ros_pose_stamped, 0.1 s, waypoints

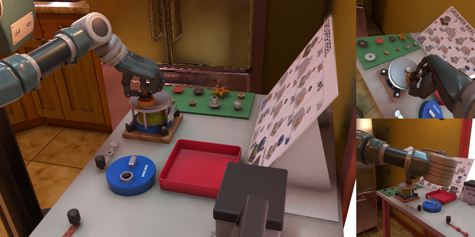R 463 -128 118, -2 8 -100, 95 30 0, 17, tips 17 24 107, 18 68 108, 6 44 65, -10 42 58, -21 41 53. Base. Camera 640 -951 554, -10 85 -52, 99 8 -6
pose: {position: {x: 0.4626, y: -0.1279, z: 0.1183}, orientation: {x: -0.591, y: -0.805, z: -0.027, w: 0.034}}
gripper: {position: 0.0168}
thumb: {thumb_x: 0.0168, thumb_y: 0.0241, thumb_z: 0.1069}
index: {index_x: 0.0177, index_y: 0.0679, index_z: 0.1078}
middle: {middle_x: 0.0063, middle_y: 0.0440, middle_z: 0.0650}
ring: {ring_x: -0.0099, ring_y: 0.0419, ring_z: 0.0577}
little: {little_x: -0.0215, little_y: 0.0411, little_z: 0.0527}
base: {forward: 0.0000, left: 0.0000, turn_left: 0.000}

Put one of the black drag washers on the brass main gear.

pose: {position: {x: 0.4626, y: -0.1276, z: 0.1096}, orientation: {x: -0.591, y: -0.805, z: -0.028, w: 0.034}}
gripper: {position: 0.0023}
thumb: {thumb_x: 0.0161, thumb_y: 0.0267, thumb_z: 0.1058}
index: {index_x: 0.0186, index_y: 0.0620, index_z: 0.1052}
middle: {middle_x: 0.0063, middle_y: 0.0441, middle_z: 0.0649}
ring: {ring_x: -0.0099, ring_y: 0.0430, ring_z: 0.0567}
little: {little_x: -0.0213, little_y: 0.0411, little_z: 0.0522}
base: {forward: 0.0003, left: 0.0003, turn_left: 0.000}
